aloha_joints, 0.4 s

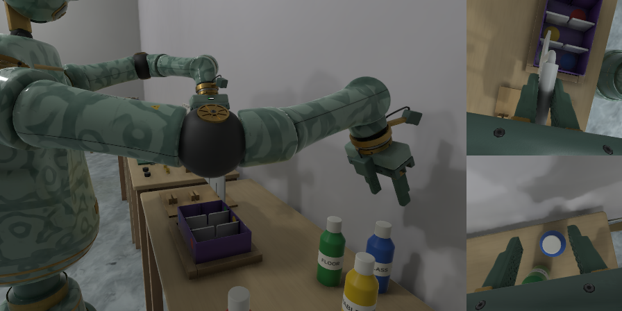R joints 82 33 -59 51 -145 84 -11, 712 -352 218, 50 0 -87, 1 -100 1, 56. L joints 111 33 -101 98 -89 78 -52, 479 68 275, 1 -38 -93, -100 0 -1, 15. Torso joints 378. Base. Camera 213 -737 438, 37 89 -26, 93 -38 1
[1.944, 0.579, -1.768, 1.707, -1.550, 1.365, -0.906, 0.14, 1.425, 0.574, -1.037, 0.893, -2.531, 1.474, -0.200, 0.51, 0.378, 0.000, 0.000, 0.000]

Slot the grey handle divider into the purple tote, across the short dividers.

[1.952, 0.355, -1.725, 1.726, -1.596, 1.320, -0.632, 0.00, 1.424, 0.575, -1.036, 0.893, -2.530, 1.473, -0.201, 0.51, 0.378, 0.000, 0.000, 0.000]
